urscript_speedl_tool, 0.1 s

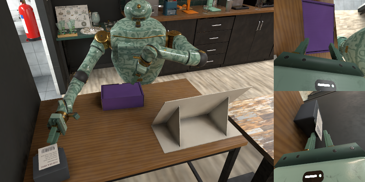R -380 657 593, -2 18 -98, 0 -98 -18, 28. L -26 563 986, -46 87 16, 9 -13 99, 69. Base. Camera 739, -1 55 83, 100 1 0

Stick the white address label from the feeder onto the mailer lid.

speedl(in_tool([-0.002, -0.004, 0.035, -0.01, 0.04, 0.00]), a=5) # right
rq_move(193) # right
speedl(in_tool([0.000, 0.000, 0.000, 0.00, 0.00, 0.00]), a=5) # left
rq_move(96) # left
set_base([0.000, 0.000, 0.00])
